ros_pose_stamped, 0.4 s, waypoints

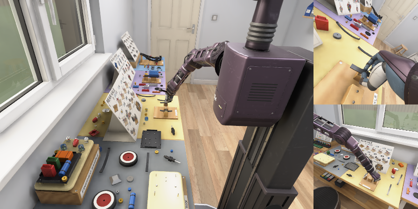R 263 -661 59, 18 2 -98, -4 -100 -3, 3, tips 14 26 91, 15 47 92, 6 37 57, -8 34 51, -18 34 46. Base. Camera 315 531 734, 1 -86 -50, -100 -3 3
pose: {position: {x: 0.2631, y: -0.6608, z: 0.0588}, orientation: {x: -0.996, y: 0.022, z: -0.089, w: 0.012}}
gripper: {position: 0.0026}
thumb: {thumb_x: 0.0144, thumb_y: 0.0264, thumb_z: 0.0906}
index: {index_x: 0.0154, index_y: 0.0467, index_z: 0.0919}
middle: {middle_x: 0.0056, middle_y: 0.0366, middle_z: 0.0572}
ring: {ring_x: -0.0079, ring_y: 0.0344, ring_z: 0.0511}
little: {little_x: -0.0180, little_y: 0.0340, little_z: 0.0460}
base: {forward: 0.0000, left: 0.0000, turn_left: 0.000}

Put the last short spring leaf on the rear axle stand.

pose: {position: {x: 0.2633, y: -0.6608, z: 0.0590}, orientation: {x: -0.996, y: 0.021, z: -0.089, w: 0.012}}
gripper: {position: 0.0091}
thumb: {thumb_x: 0.0144, thumb_y: 0.0213, thumb_z: 0.0906}
index: {index_x: 0.0149, index_y: 0.0528, index_z: 0.0921}
middle: {middle_x: 0.0056, middle_y: 0.0366, middle_z: 0.0571}
ring: {ring_x: -0.0079, ring_y: 0.0345, ring_z: 0.0510}
little: {little_x: -0.0178, little_y: 0.0335, little_z: 0.0464}
base: {forward: -0.0001, left: -0.0001, turn_left: 0.000}
